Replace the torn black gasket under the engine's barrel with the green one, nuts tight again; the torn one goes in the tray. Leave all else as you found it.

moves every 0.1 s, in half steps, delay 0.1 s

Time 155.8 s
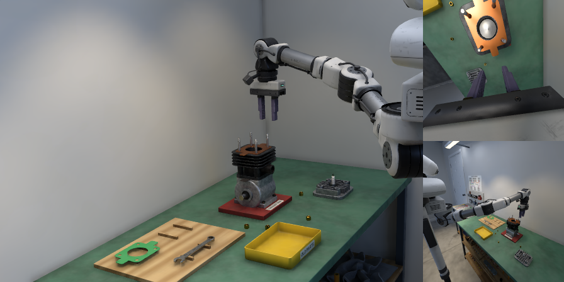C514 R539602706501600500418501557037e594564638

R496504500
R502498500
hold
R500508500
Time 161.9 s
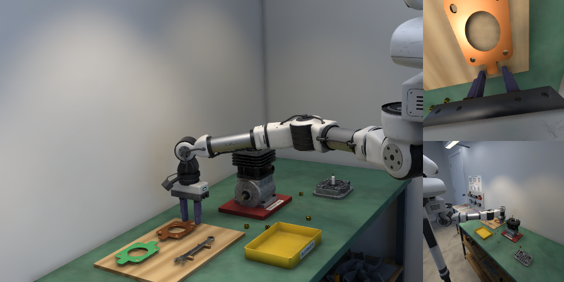C514 R475666654500600501416500554037e561593630

R500462500
R500428500
R500400500
R500380500
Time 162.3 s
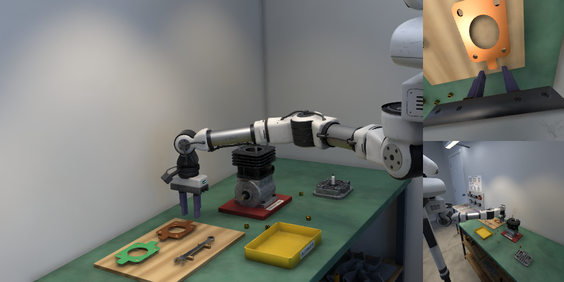C514 R475655654500600501416500554037e562586630

R502374500
R502372500
R502374502
R506382505
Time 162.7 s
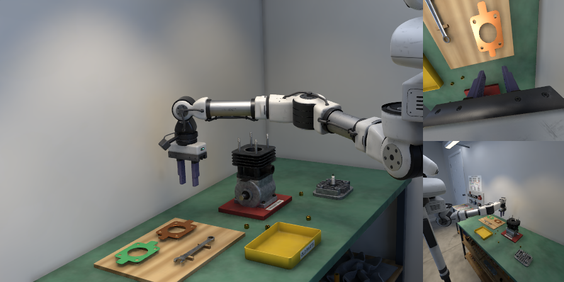C514 R476628654500600501416500554037e562573629

R517392511500500498481
R530408520
R543422531
R558440541
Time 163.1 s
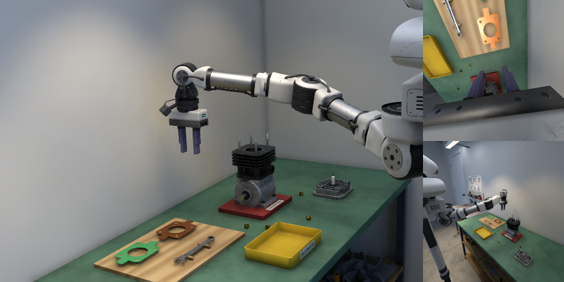C514 R480606657501600500416500554030e564563627

R568456548
R581472557
R594486566
R602494572
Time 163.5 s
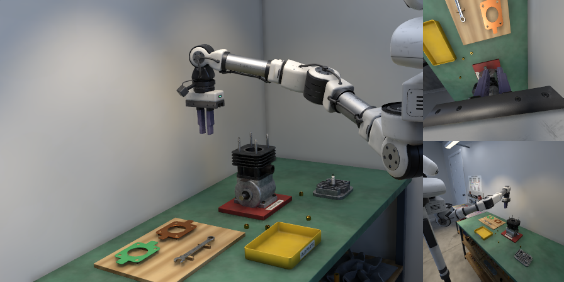C514 R496598668501600500416500555018e577560632

R605498573
R605500575
R600506572
R579526556
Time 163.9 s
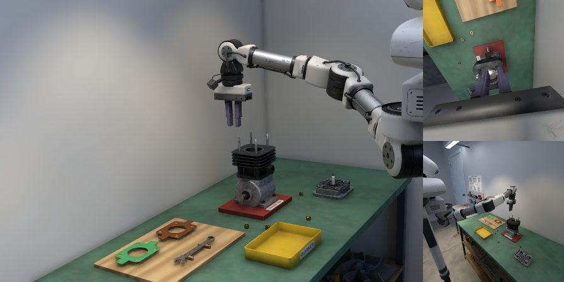C514 R518597683501600500416500555018e593560636

R551544538
R524536518
R506514505
hold
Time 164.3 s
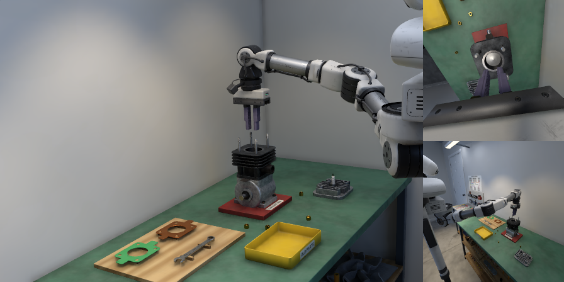C514 R527604690501600500416501554018e599563638

hold
R500516500
R500536500
R502558500
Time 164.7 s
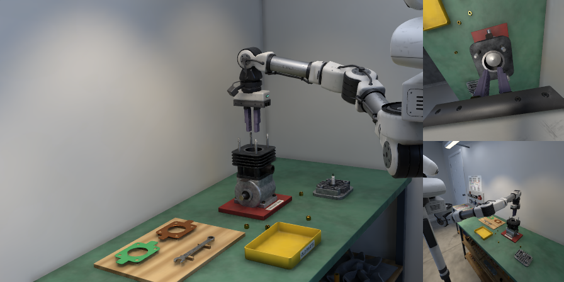C514 R528607690501600500416501555018e599565639

R500568500
R500564500
R500550500
R500536500
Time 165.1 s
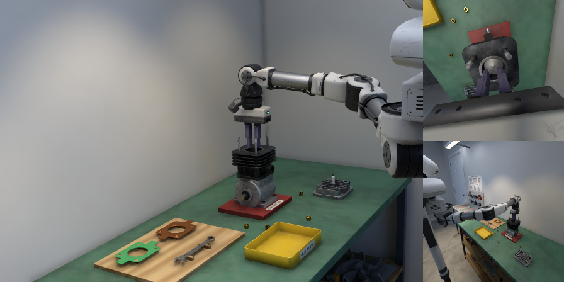C514 R528620690501600500416501555018e602571640

R500528500
R500520500
R500512500500500500527
R500504500
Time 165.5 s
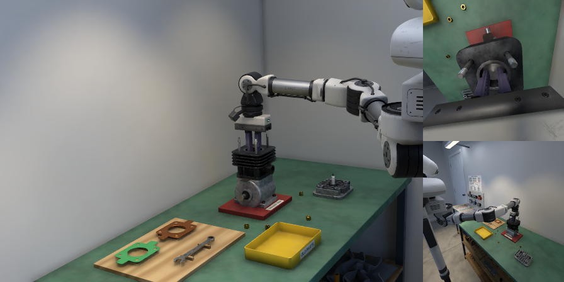C514 R528625690501600500416501554018e602573641

hold
hold
hold
hold
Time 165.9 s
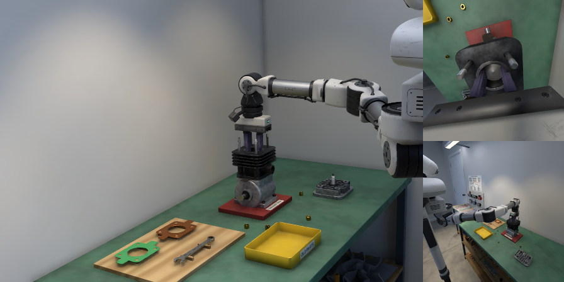C514 R528625690501600500416501554031e602573641

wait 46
R502490500
R500478500
R500454500
R500430498
R502422498
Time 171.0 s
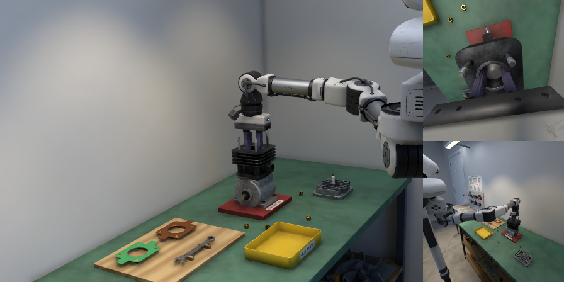C514 R528620690501600500416501555031e602570640

R500424500
R500426500
R500426498
R500426498
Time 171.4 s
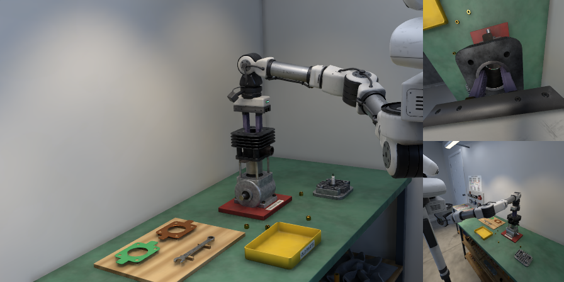C514 R528606690501600500416501555031e599563638

R500426498
R500426500
R506430498
R529442491
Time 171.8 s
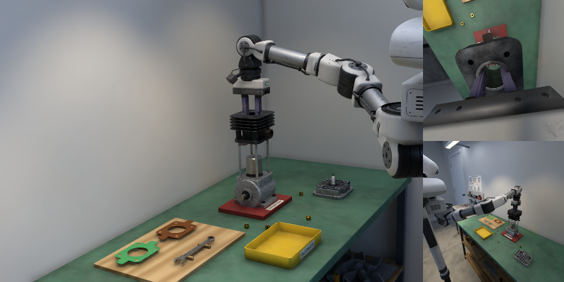C514 R527592690501600500416501555031e594557635

R561458487
R597474484
R621486478
R630496475
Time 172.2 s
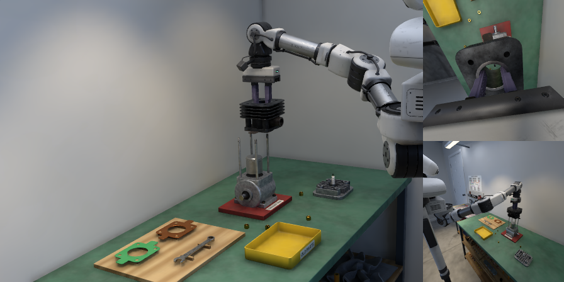C514 R542585687501600500416501555031e614554635

R624502475
R607518479
R587538483
R561566487
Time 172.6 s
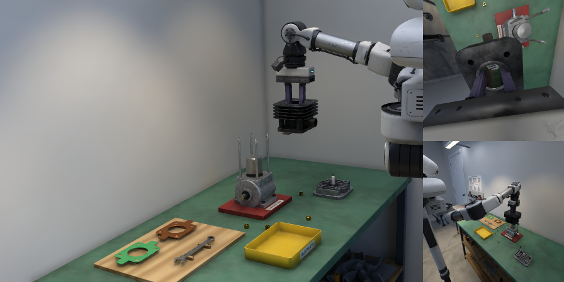C514 R566589683501600500416500555031e637556630

R537588491
R518608496
R506618499
R502622498
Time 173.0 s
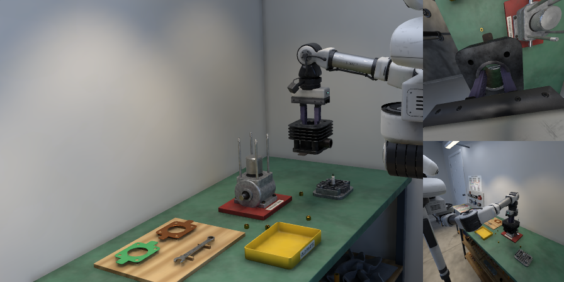C514 R573610681501600501416500555031e646568631

R502622498
R502622498
R500618498
R500596498
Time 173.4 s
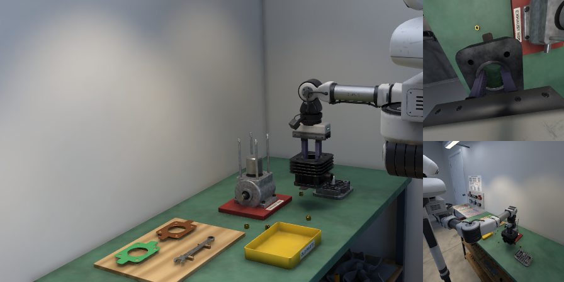C514 R573638681501600500416500554031e648581632

R500572498
R500542498
R500520498
R500508500
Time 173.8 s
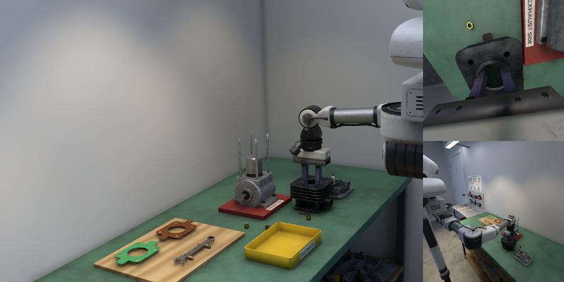C514 R573653681501600500416501554031e648587632

R500510500
R500512500
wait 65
R500506500
R500500500
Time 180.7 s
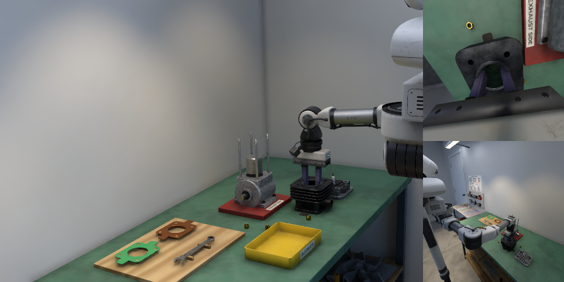C514 R573653681501600500416501554031e648587632

R500492500
R500486500
R500478500
R502472498
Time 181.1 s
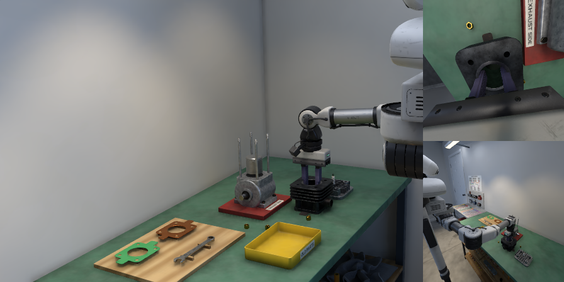C514 R573652681501600500416501554031e648586632

R502476498
R500484500
R500488500
hold
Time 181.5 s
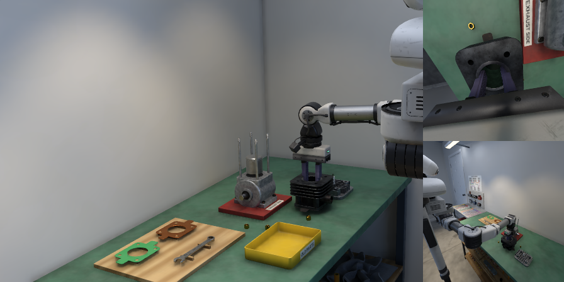C514 R573649681501600500416501554031e648585632

hold
hold
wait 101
R500482500
R500470502
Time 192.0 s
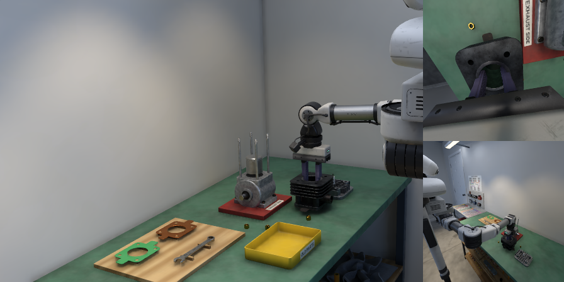C514 R573649681501600500416501554031e648585632

R501452506
R501444514
R499452538502500498500
R495470565
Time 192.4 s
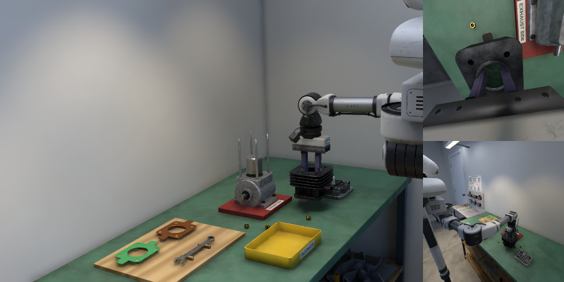C514 R573640685501600501416501554031e646580633

R495484581
R493490585
R483494580
R470498571
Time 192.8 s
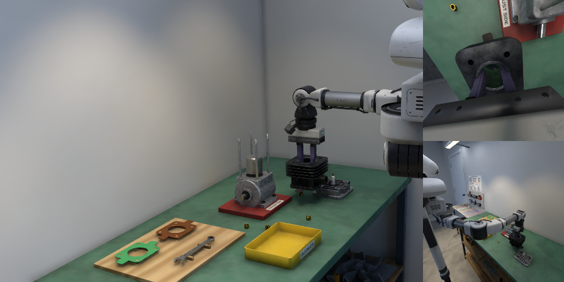C514 R571639703502600500416501555031e633581638

R453504560
R442506549
R445504537
R458500526
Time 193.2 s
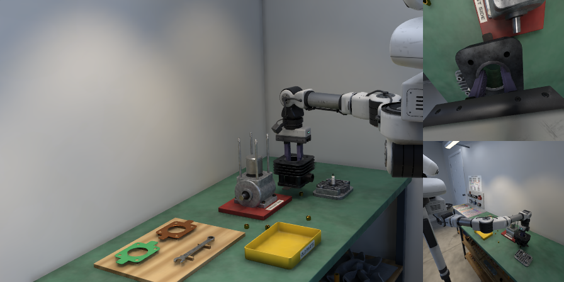C514 R560642713502600500416501554031e614583642

R471496518
R477494514
R485492509
R490492505
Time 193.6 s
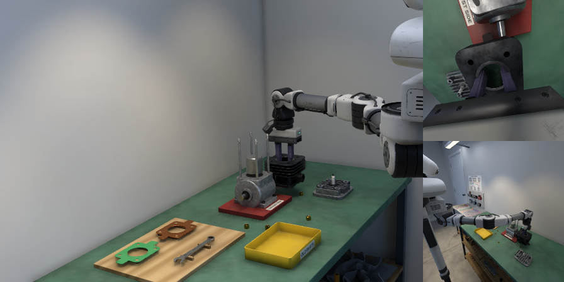C514 R555642717502600500416501554031e605584642

hold
hold
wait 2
R500490500
hold
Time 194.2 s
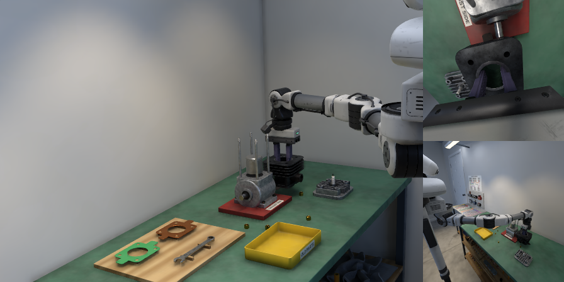C514 R554642717502600501416501554031e604584642

hold
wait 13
R492490503
R484488505
R479488508
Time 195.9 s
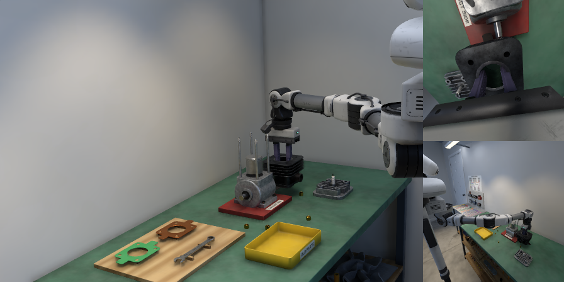C514 R553642718502600500416501555031e601584642

R479488510
R481488510
R483486507
R490484505
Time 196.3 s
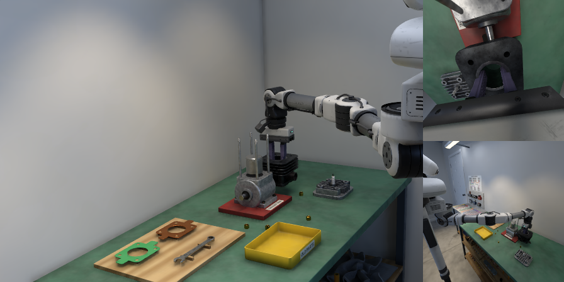C514 R549642720502600500416501555031e591584641

R498482500
R502482498
R502480498
R500482498
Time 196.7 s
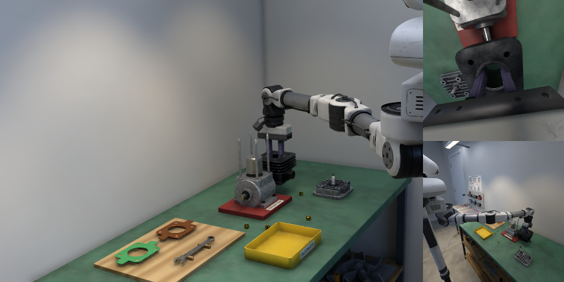C514 R548640720502600500416501555031e590583640

R500482498
R500482498
R502484500
hold
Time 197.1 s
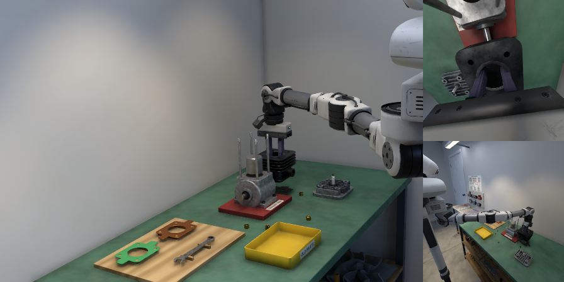C514 R548638720502600500416501554031e589583640

R502490500
R500490498
hold
hold
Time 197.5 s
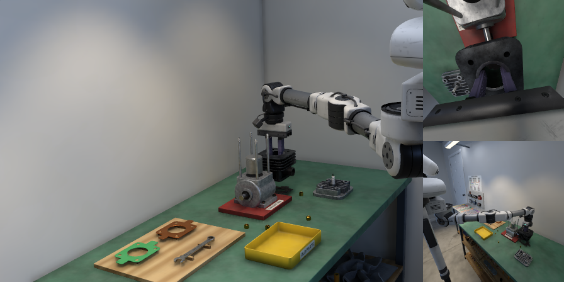C514 R548638720502600500416501555031e589582640

hold
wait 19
R509490493
R523490486
R544490476
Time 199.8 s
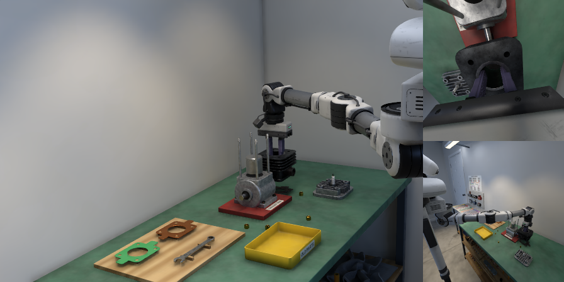C514 R550638719502600501416501554031e595582641

R561490465
R572490454
R576490449
R567492442
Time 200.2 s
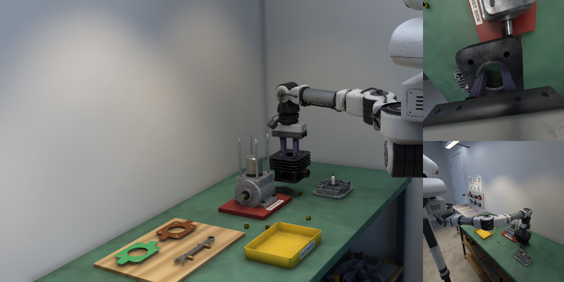C514 R564637711502600501416501554031e621580641

R553494433
R532496423
R519496414
R511498411e562504477
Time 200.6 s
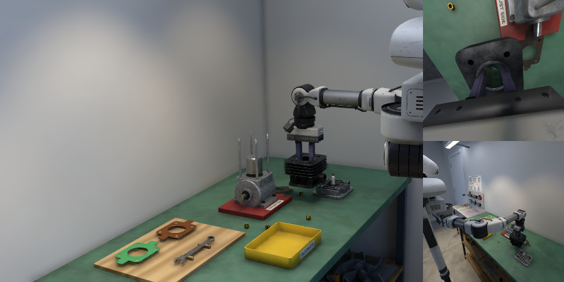C514 R572638695502600501416501555031e639579636

R509504417e550508480
R505528439e535512485
R503550462e519520492
R500554482e510530497
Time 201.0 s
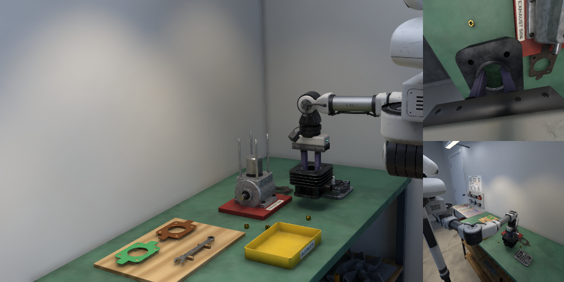C514 R573645682502600501416501555031e647583632

R501544492e504526500
R500530496
R500516498
R500508498
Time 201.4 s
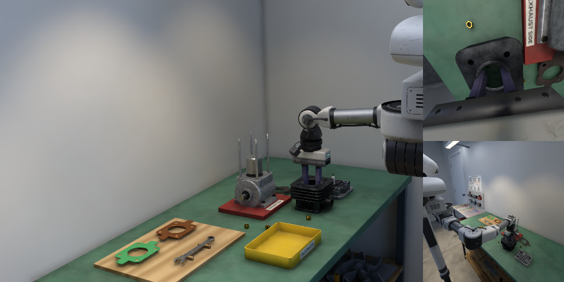C514 R573653681502600501416501554031e648587632

R500506500
hold
R500506498
hold
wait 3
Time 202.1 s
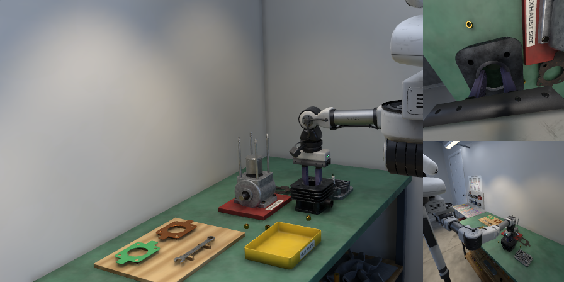C514 R573653681501600501416501554031e648587632

hold
hold
hold
hold
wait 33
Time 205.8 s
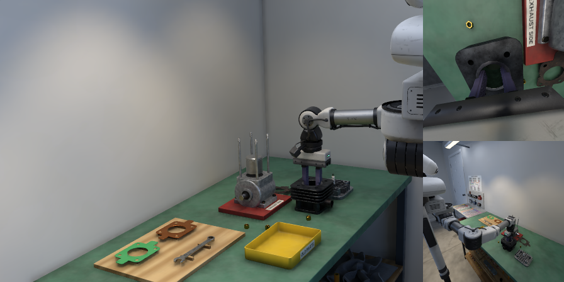C514 R573653681501600501416501554031e648587632

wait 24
R500506500500500498490
R500506500500500498490
R500506500500500498490
R500506500500500498493
hold
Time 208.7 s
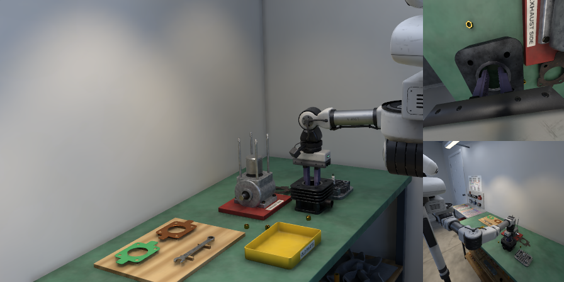C514 R573654681502600500416501554021e647587632

hold
R500492500
R500478500
R500454500500502500500
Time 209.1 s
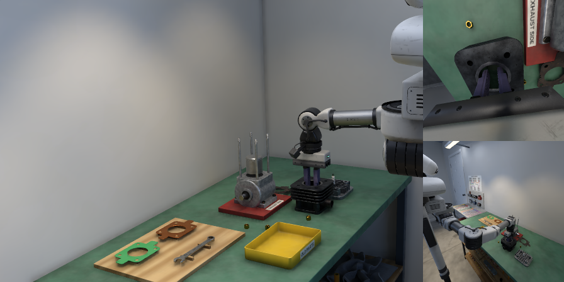C514 R573653681502600501416502554018e647586632

R500432502500506500500
R497428512500524500500
R497444530500554500500
R494464547500580502500
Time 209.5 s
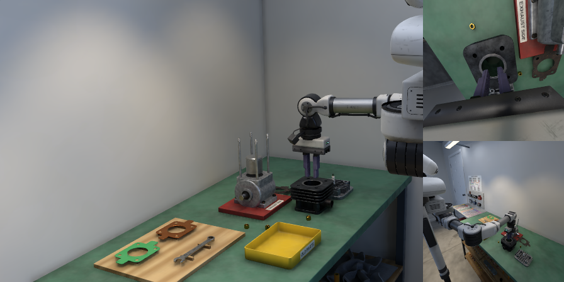C514 R573639683502600501424501565018e646579633

R493476555500594502500
R489482557500600502500
R487484555500602500500
R484490552500602500540
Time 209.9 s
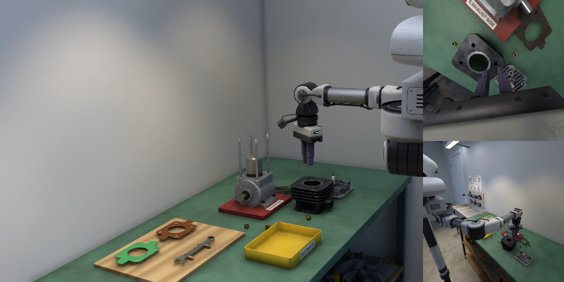C514 R571634695501600499483501598018e637577636

R478498548500602500540
R472508545502602502540
R465516539502602500540
R461522535500602500540
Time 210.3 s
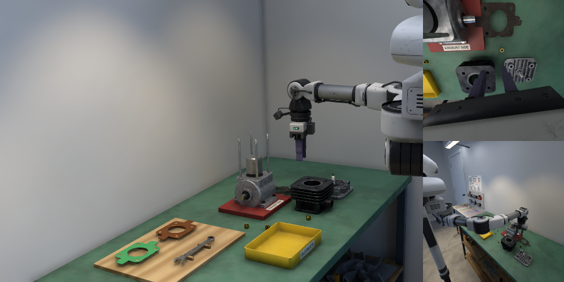C514 R566635704500600499554500584047e626577639

R457526532500602500540
R455530532502602500536
R453530532502602500500
R454530530502602500500
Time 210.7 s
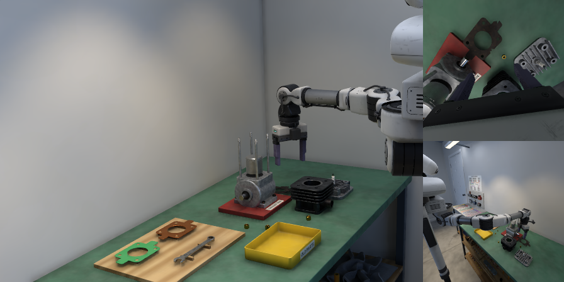C514 R557640711500600500597500524101e611580642

R454530530500602500500
R460532527500592500500
R468540521500570500500
R481546514502544500500
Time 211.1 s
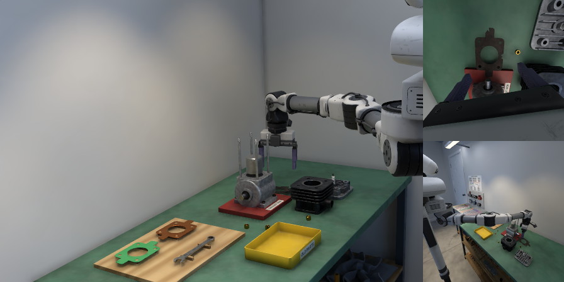C514 R548647717500600499590499457101e595585641

R491542507502520500500
R498530502
hold
hold
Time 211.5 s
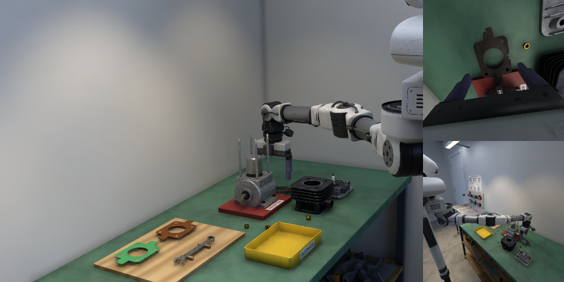C514 R546655718500600500583500444101e592589641

hold
R499516494
R499532490
R499544488
